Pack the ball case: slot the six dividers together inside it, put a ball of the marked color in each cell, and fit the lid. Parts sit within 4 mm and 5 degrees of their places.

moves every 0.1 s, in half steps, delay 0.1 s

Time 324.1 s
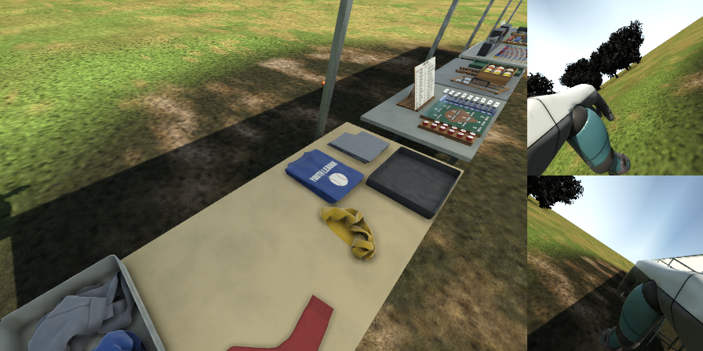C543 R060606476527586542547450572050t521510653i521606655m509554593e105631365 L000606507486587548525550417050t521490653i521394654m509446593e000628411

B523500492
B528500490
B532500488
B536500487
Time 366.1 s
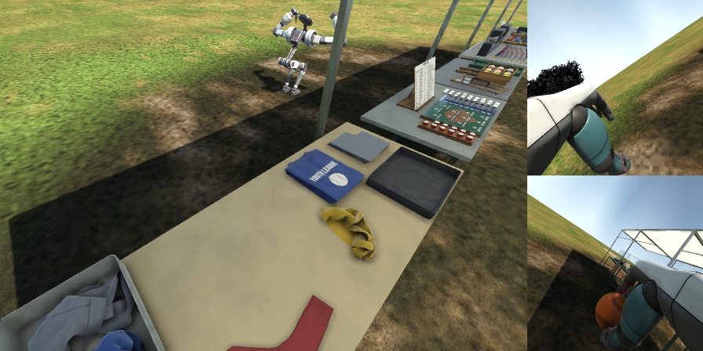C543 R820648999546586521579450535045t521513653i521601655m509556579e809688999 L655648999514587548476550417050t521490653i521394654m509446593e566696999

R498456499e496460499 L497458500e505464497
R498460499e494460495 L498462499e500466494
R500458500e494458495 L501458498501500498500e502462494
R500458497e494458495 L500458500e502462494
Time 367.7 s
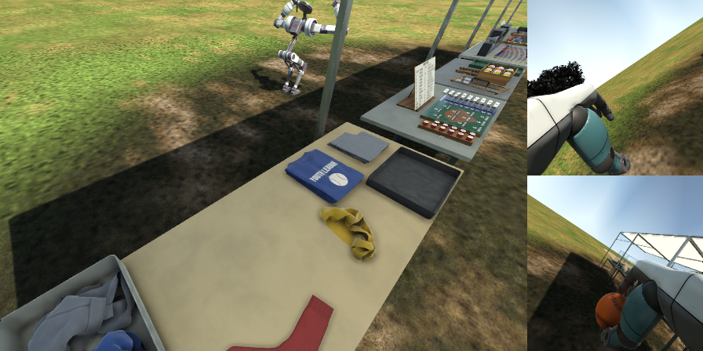C543 R820613999546586520579450535045t521513653i521601655m509556579e804652999 L655613999515586548476551417050t521490653i521394654m509446593e568665999

R502462501e495460496 L500464503e507468495
R500464500e496462499 L502466501499500502500e508468496
R500472500e494464492 L502474501e504474495
R502482501e492470488 L502482501e502484494
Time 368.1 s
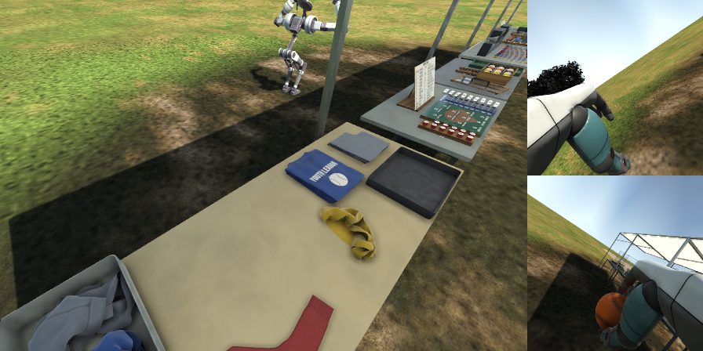C543 R820606999546586520579450535045t521513653i521601655m509556579e803644999 L656606999514587548476550417050t521490653i521394654m509446593e569658999

R502492501e497486495 Le507498498
Re498496499 L502498501
hold
R500496500500500500500
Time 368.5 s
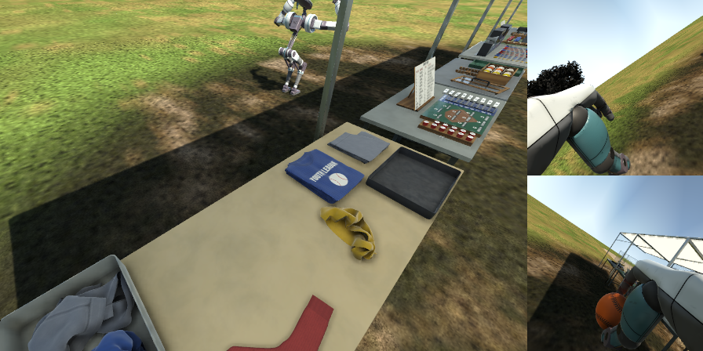C543 R821605999546586520579450535045t521513653i521601655m509556579e802642999 L656605999514587548476550417050t521490653i521394654m509446593e570658999

L498498499
hold
B500500501
B500500504
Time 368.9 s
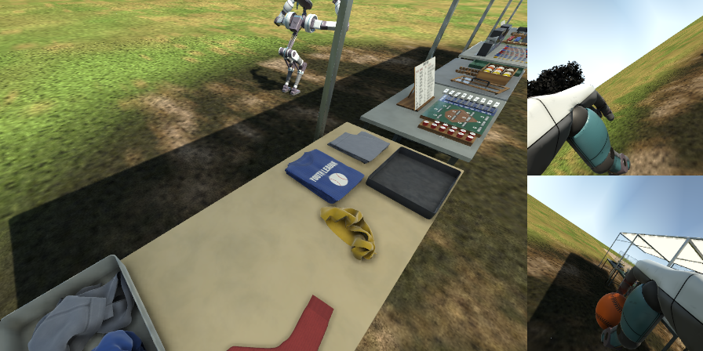C543 R820605999546586520579450535045t521513653i521601655m509556579e802642999 L656605999514587548476550417050t521490653i521394654m509446593e570658999

B500500508
B500500512
B500500516
B500500519
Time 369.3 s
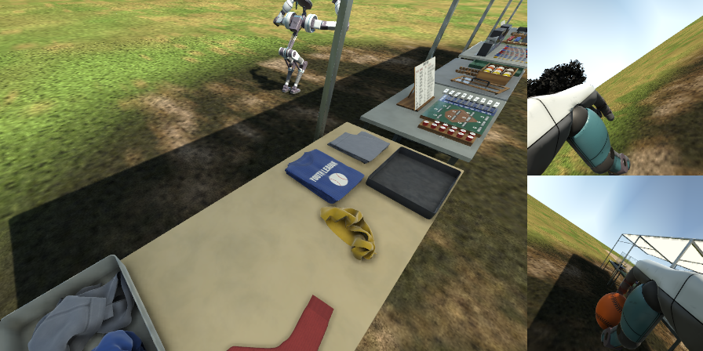C543 R819605999545586522578450538045t521513653i521601655m509556579e804642999 L649605999512587548479550416050t521490653i521394654m509446593e564658999

B500500523
B500500527
B500500530
B500500534
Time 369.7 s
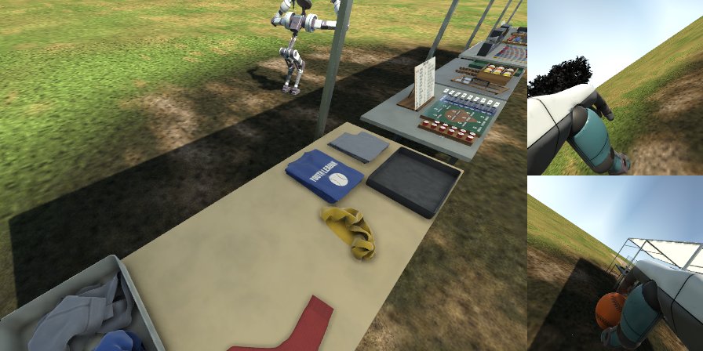C543 R814605999543586525575450544045t520513653i521601655m509556579e808642999 L634605999509587549485550415050t521490653i521394654m509446593e552658999

B500500537
B500500541
B500500544
B500500547
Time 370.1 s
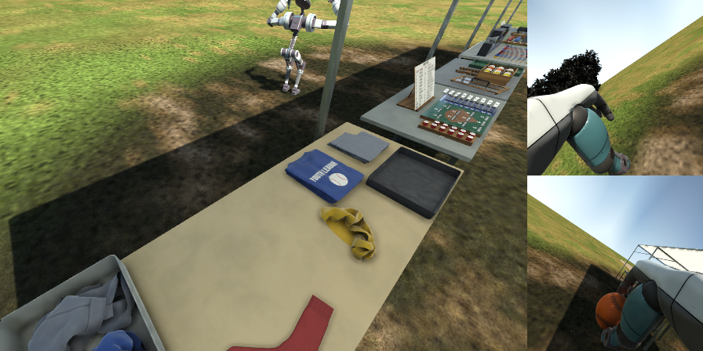C543 R804605999540586531569450553045t520513653i521601655m509556579e811642999 L610605999502587550496550414050t521490653i521394654m509446593e533658999

B500500550
B500500554
B500500557
B500500559
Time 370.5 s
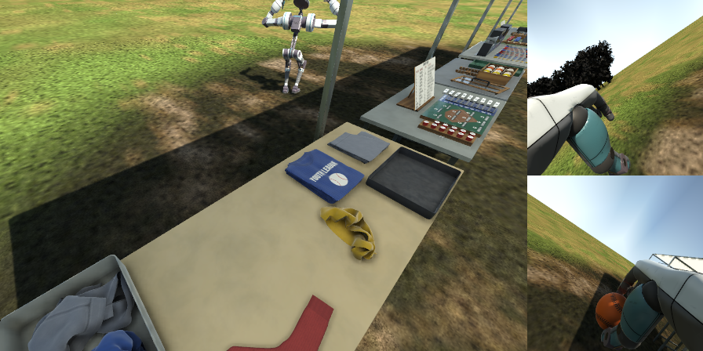C543 R788605999534587536559450563045t520513653i521601655m509556579e812642999 L580605999494587550510550414050t521490653i521394654m509446593e511658999

B500500562
B500500565
B500500568
B500500570
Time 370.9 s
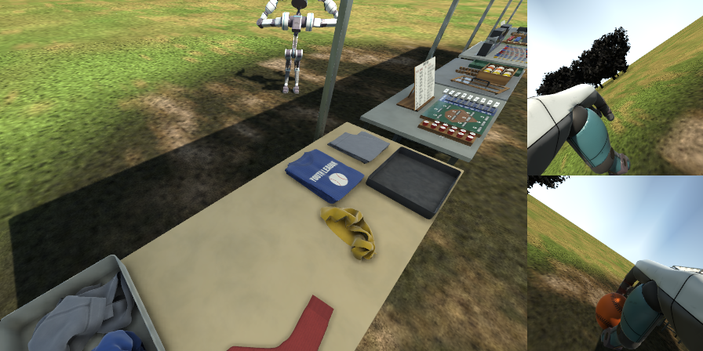C543 R762605999527587542546450573045t520513653i521601655m509556579e807642999 L544605999485587548526550418050t521490653i521394654m509446593e488658999

Rt502515499 B500500572
B500500574
B500500576
B500500578
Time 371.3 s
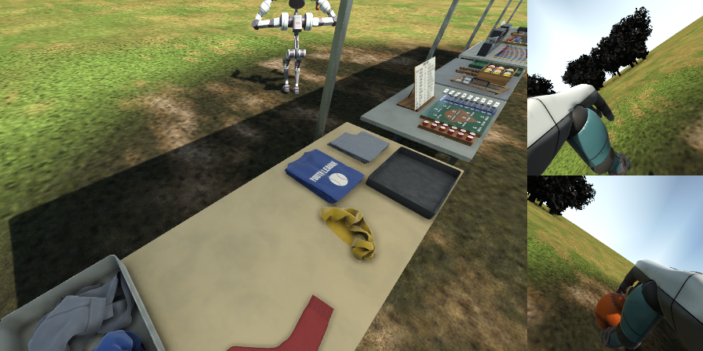C543 R727605999517587547528450582045t521513653i521601655m509556579e792642999 L508605999475587543544550425050t521490653i521394654m509446593e469658999

B500500579
B500500581
B500500582
B500500584
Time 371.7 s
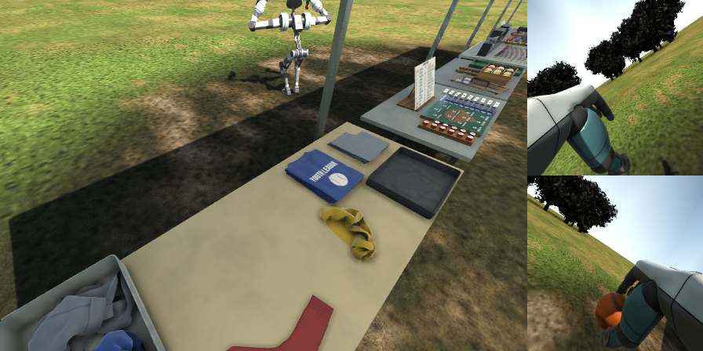C543 R683605999505587550508450586045t521513653i521601655m509556579e768642999 L476605999465587536561550438050t521490653i521394654m509446593e458658999

B500500585
B500500586
B500500586
B500500587
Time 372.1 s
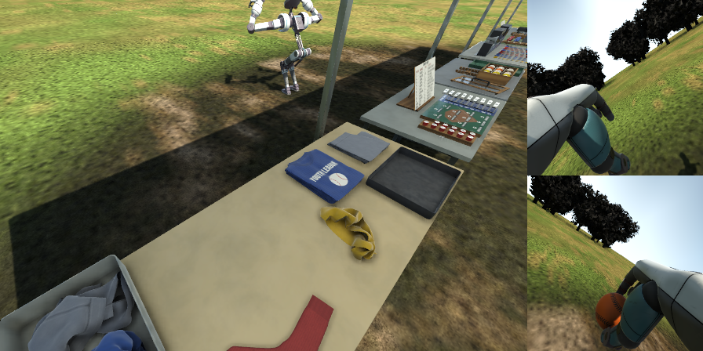C543 R633605999492587549485450585045t521513653i521601655m509556579e733642999 L452605999457587525575550456050t521490653i521394654m509446593e458658999

B500500588
B500500588
B500500588
B500500588
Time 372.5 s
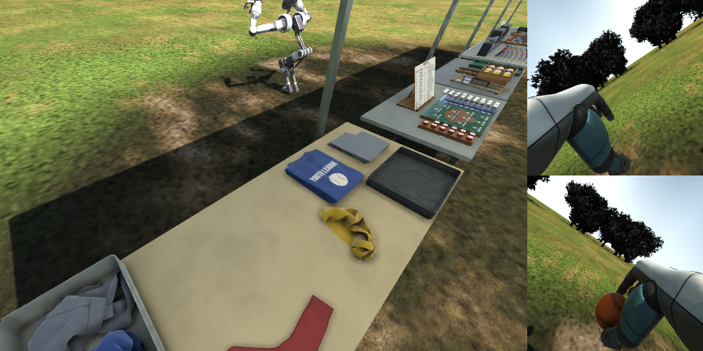C543 R582605999479587545463450578045t521513653i521601655m509556579e690642999 L441605999452587513584550478050t521490653i521394654m509446593e470658999

B500500587
B500500587
B500500587
B500500586
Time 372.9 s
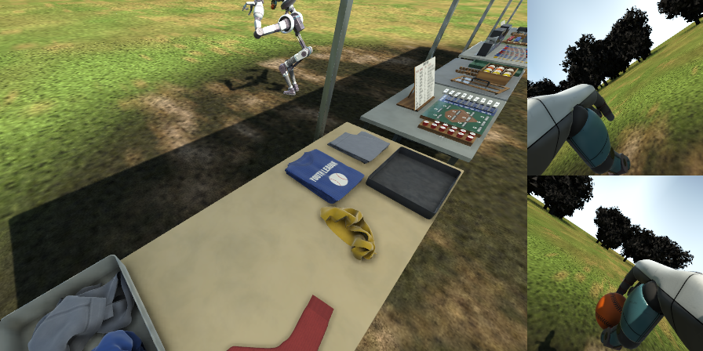C543 R535605999468587538444450566045t521513653i521601655m509556579e643642999 L443605999450587500587550500050t521490653i521394654m509446593e494658999

B500500585
Rt500516499 B500500584
B500500583
B500500581
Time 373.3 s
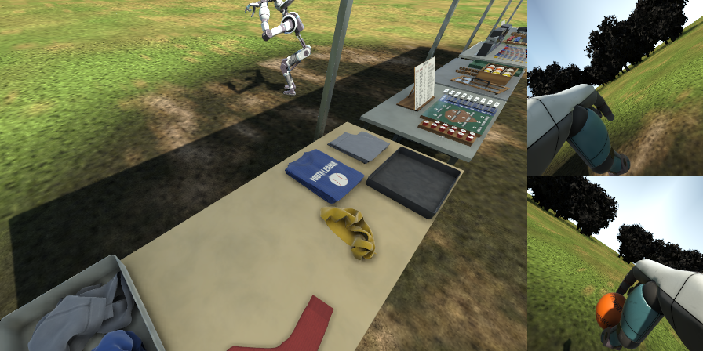C543 R496605999459587529429450549045t521513653i521601655m509556579e597642999 L458605999452587487584550522050t521490653i521394654m509446593e526658999

B500500580
B500500578
B500500576
B500500574
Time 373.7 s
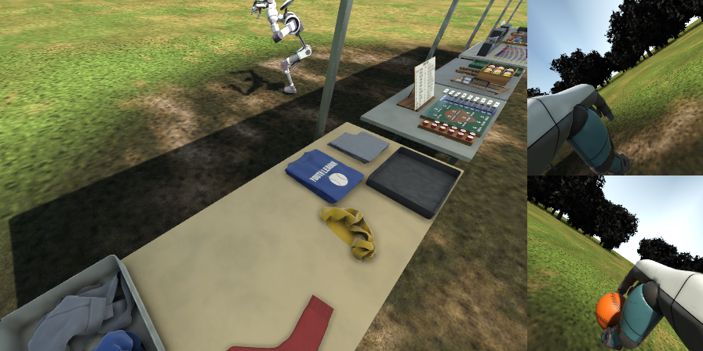C543 R468605999453587518419450531045t521513653i521601655m509556579e557642999 L482605999456587476576550542050t521490653i521394654m509446593e562658999

B500500573
B500500571
B500500568
B500500565
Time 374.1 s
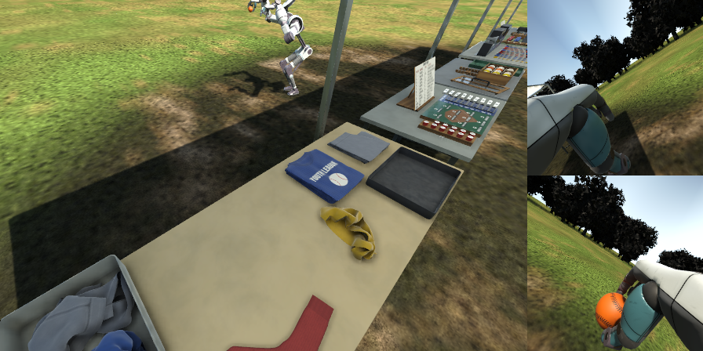C543 R451605999450587508414450513045t521513653i521601655m509556579e524642999 L512605999462587467565550557050t521490653i521394654m509446593e599658999

B500500562
B500500560
B500500557
B500500554
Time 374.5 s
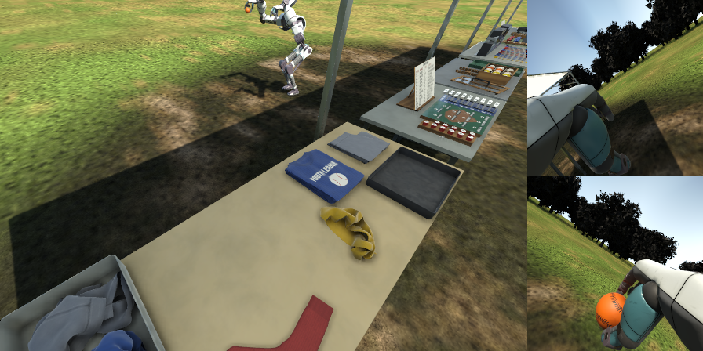C543 R443605999450587499414450497045t521513653i521601655m509556579e500642999 L541605999469587461554550568050t521490653i521394654m509446593e631658999

B500500551
B500500548
B500500545
B500500541
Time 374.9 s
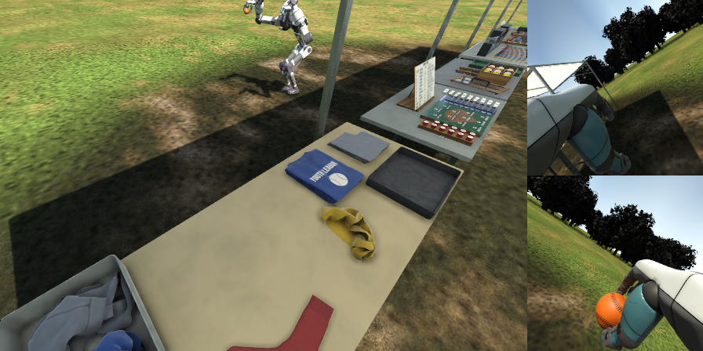C543 R441605999451586491415450484045t521513653i521601655m509556579e484642999 L567605999475587457543550575050t521490653i521394654m509446593e657658999

B500500538
R500500500 B500500535
B500500531
B500500527
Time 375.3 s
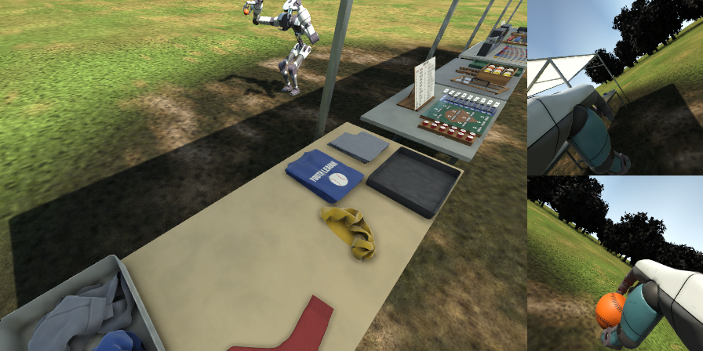C543 R443605999452586486417450475045t521513653i521601655m509556579e475642999 L587605999480587454535550579050t521490653i521394654m509446593e676658999

B500500524
B500500520
B500500516
B500500512
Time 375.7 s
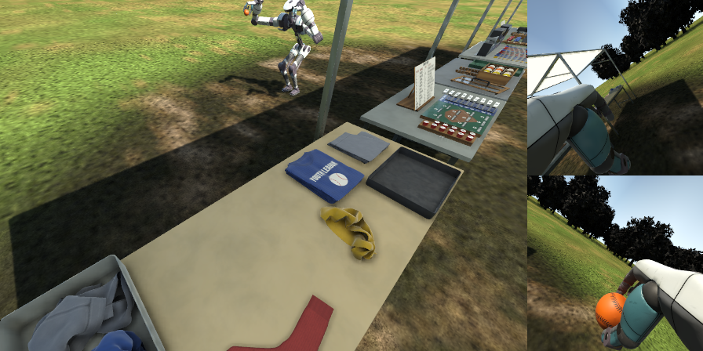C543 R445605999453586483419450470045t521513653i521601655m509556579e470642999 L599605999483587453530550581050t521490653i521394654m509446593e687658999

B500500509
B500500505
B501500502
B503500500
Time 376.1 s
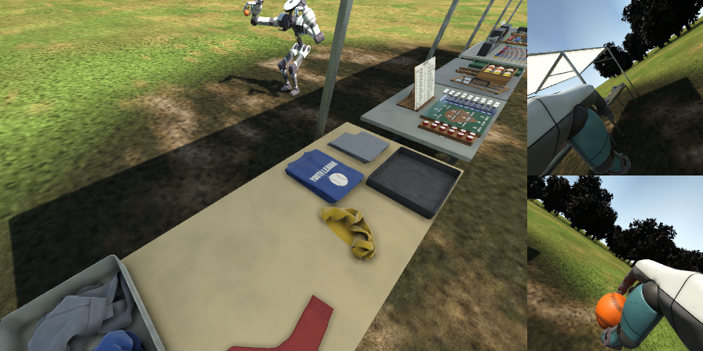C543 R445605999453586482419450469045t521513653i521601655m509556579e469642999 L603605999483587453528550582050t521490653i521394654m509446593e690658999

B506500500
B510500500
B514500500
B518500499
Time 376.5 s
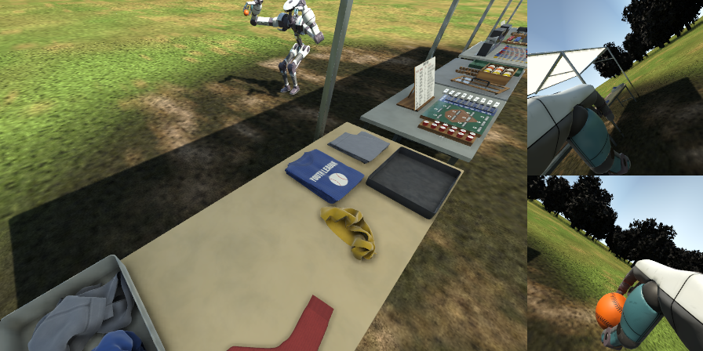C543 R443605999453586482419450469045t521513653i521601655m509556579e466642999 L600605999483587453528550582050t521490653i521394654m509446593e687658999

B521500499
B524500500
B528500500
B532500500
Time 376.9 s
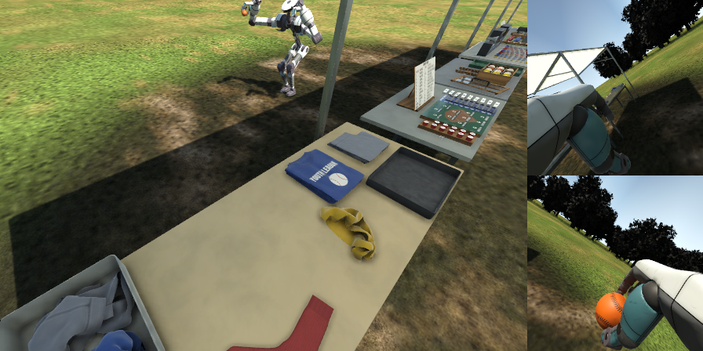C543 R435605999453586482419450469045t521513653i521601655m509556579e459642999 L593605999483587453528550582050t521490653i521394654m509446593e679658999

B535500499
B538500499
B541500499
B544500500
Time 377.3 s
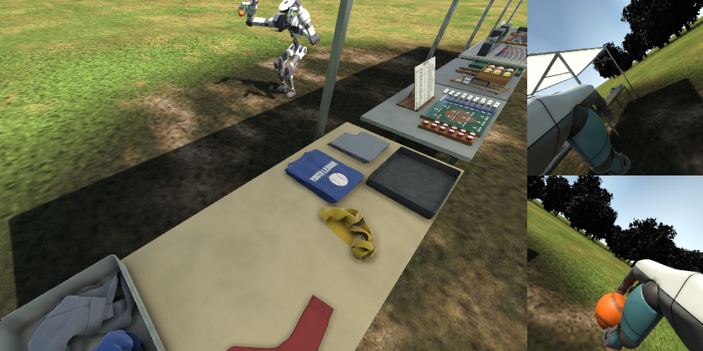C543 R424605999453586482419450469045t521513653i521601655m509556579e448642999 L581605999483587453529550582050t521490653i521394654m509446593e668658999

B547500500
B550499499
B553499499
B555500499
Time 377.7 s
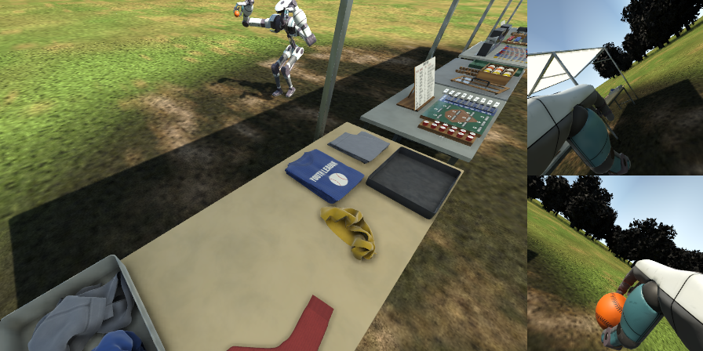C543 R408605999453586482419450469045t521513653i521601655m509556579e432642999 L565605999483587453529550582050t521490653i521394654m509446593e652658999

B557500499
B560500499
B563500499
B565500499
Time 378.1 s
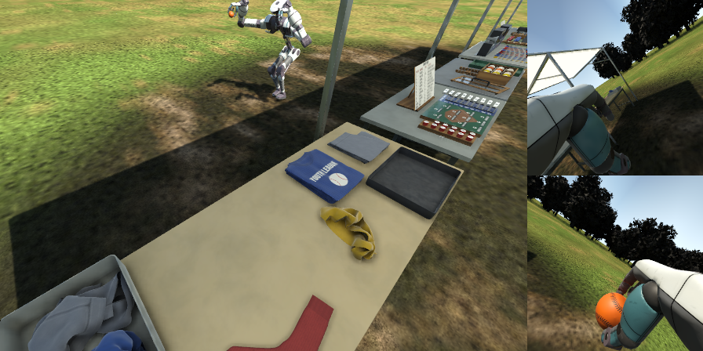C543 R390605999453586482419450470045t521513653i521601655m509556579e415642999 L546605999483587453529550582050t521490653i521394654m509446593e633658999

B566500499
B568500499
B570499499
B571499499
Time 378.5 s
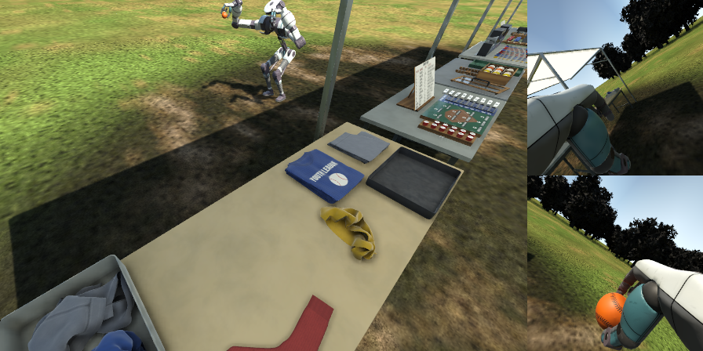C543 R369605999453586482419450470045t521513653i521601655m509556579e394642999 L525605997483587453529550581050t521490653i521394654m509446593e612658999

B572500499
B573500499
B575500499
B575500499
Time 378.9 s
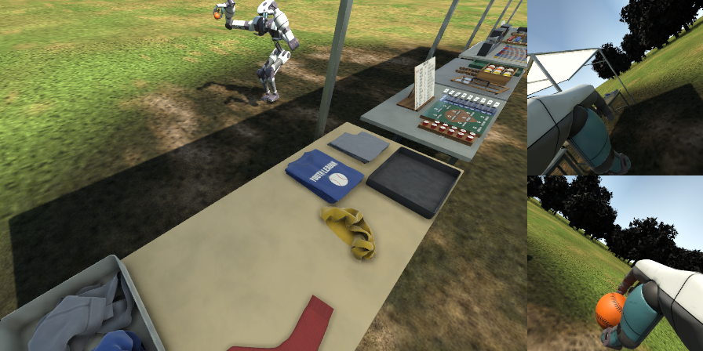C543 R347605999453586483419450470045t521513653i521601655m509556579e371642999 L502605975483587453530550581050t521490653i521394654m509446593e589658996

B576500499
B576500499
B576499499
B576499499
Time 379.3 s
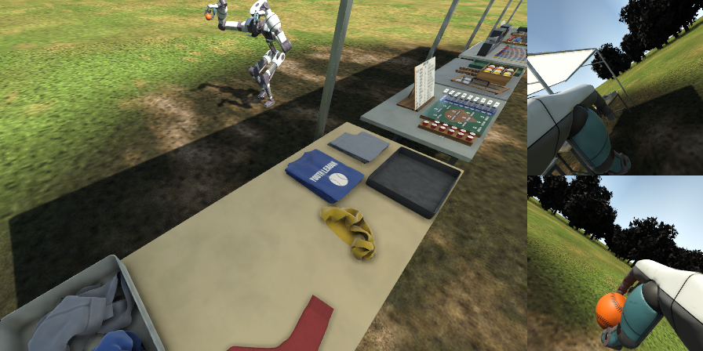C543 R323605999453586483419450470045t521513653i521601655m509556579e348642999 L477605951483587453530550581050t521490653i521394654m509446593e565658973

B576500499
B576500499
B576500499
B575500499
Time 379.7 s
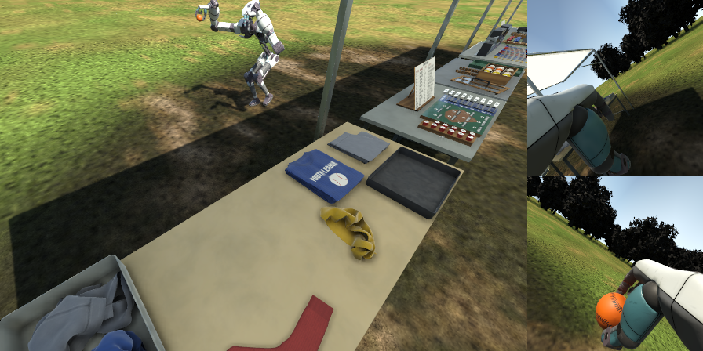C543 R299605999453586483419450470045t521513653i521601655m509556579e325642999 L453605928483587453530550581050t521490653i521394654m509446593e541658949

B574500499
B572499499
B571499499
B570500499
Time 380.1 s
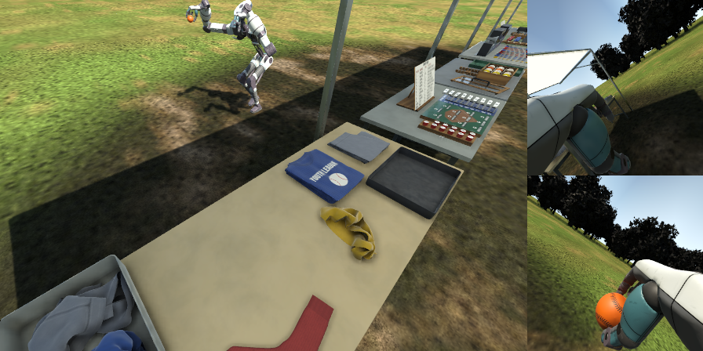C543 R276605999453586483419450471045t521513653i521601655m509556579e302642999 L430605906482587453530550581050t521490653i521394654m509446593e517658927

B569500499
B567500499
B565500499
B563500499
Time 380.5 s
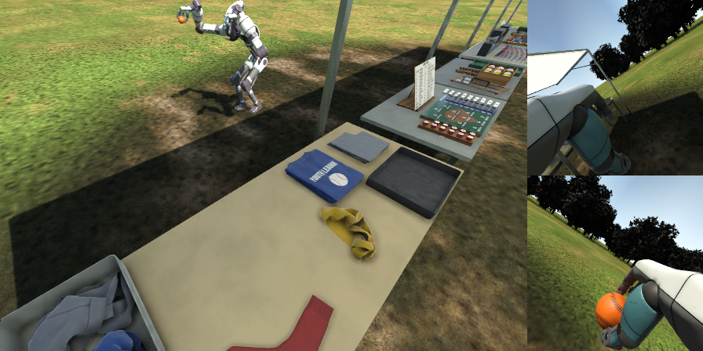C543 R255605999453586483419450471045t521513653i521601655m509556579e282642999 L408605885482587453531550581050t521490653i521394654m509446593e496658906

B561499499
B558499499
B556500499
B554500499
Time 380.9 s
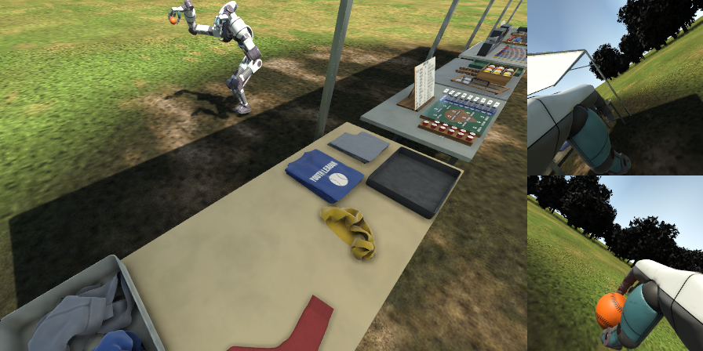C543 R236605999453587483418450471045t521513653i521601655m509556579e263642999 L389605868482587453531550581050t521490653i521394654m509446593e477658888

B551500499
B548500500
B545500500
B542500499
